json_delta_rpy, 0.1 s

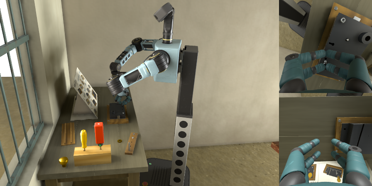R 444 -99 100, 1 -1 -100, -34 94 -1, 28, tips 19 -22 131, 19 22 131, -19 22 131, -19 -22 131. L 339 40 75, -6 8 -100, 77 64 1, 0, tips 19 7 109, 19 -7 108, -19 -9 108, -19 9 108. Base. Camera -80 1470 830, 19 -90 -40, -98 -22 2

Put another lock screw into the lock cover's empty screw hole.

{}
